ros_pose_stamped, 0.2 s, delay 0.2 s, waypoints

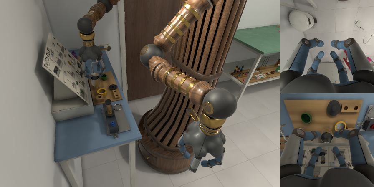R 554 -192 935, 0 0 -100, 83 55 0, 69, tips 0 -44 179, 44 0 179, 0 44 179, -44 0 179. L 416 545 925, -2 -2 -100, -86 -50 2, 40, tips 0 30 179, 30 0 179, 0 -30 179, -30 0 179. Base. Camera 775 732 1514, -40 -66 -63, -86 51 2
right_pose: {position: {x: 0.5541, y: -0.1921, z: 0.9351}, orientation: {x: 0.472, y: 0.881, z: -0.001, w: 0.001}}
right_gripper: {position: 0.0692}
right_thumb: {thumb_x: 0.0000, thumb_y: -0.0444, thumb_z: 0.1787}
right_index: {index_x: 0.0442, index_y: -0.0002, index_z: 0.1790}
right_middle: {middle_x: 0.0000, middle_y: 0.0445, middle_z: 0.1791}
right_ring: {ring_x: -0.0442, ring_y: -0.0003, ring_z: 0.1790}
left_pose: {position: {x: 0.4155, y: 0.5447, z: 0.9250}, orientation: {x: 0.867, y: -0.498, z: -0.003, w: 0.011}}
left_gripper: {position: 0.0397}
left_thumb: {thumb_x: 0.0000, thumb_y: 0.0297, thumb_z: 0.1789}
left_index: {index_x: 0.0296, index_y: 0.0001, index_z: 0.1785}
left_middle: {middle_x: 0.0000, middle_y: -0.0296, middle_z: 0.1785}
left_ring: {ring_x: -0.0297, ring_y: 0.0001, ring_z: 0.1785}
base: {forward: 0.0000, left: 0.0000, turn_left: 0.000}

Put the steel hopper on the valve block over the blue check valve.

right_pose: {position: {x: 0.5557, y: -0.1917, z: 0.9036}, orientation: {x: 0.471, y: 0.882, z: -0.002, w: 0.002}}
right_gripper: {position: 0.0693}
right_thumb: {thumb_x: 0.0000, thumb_y: -0.0440, thumb_z: 0.1789}
right_index: {index_x: 0.0437, index_y: -0.0002, index_z: 0.1789}
right_middle: {middle_x: 0.0000, middle_y: 0.0446, middle_z: 0.1790}
right_ring: {ring_x: -0.0439, ring_y: -0.0003, ring_z: 0.1792}
left_pose: {position: {x: 0.4156, y: 0.5451, z: 0.9248}, orientation: {x: 0.867, y: -0.498, z: -0.003, w: 0.011}}
left_gripper: {position: 0.0402}
left_thumb: {thumb_x: 0.0000, thumb_y: 0.0300, thumb_z: 0.1790}
left_index: {index_x: 0.0300, index_y: 0.0000, index_z: 0.1787}
left_middle: {middle_x: 0.0000, middle_y: -0.0299, middle_z: 0.1787}
left_ring: {ring_x: -0.0300, ring_y: 0.0000, ring_z: 0.1787}
base: {forward: 0.0001, left: 0.0003, turn_left: 0.000}
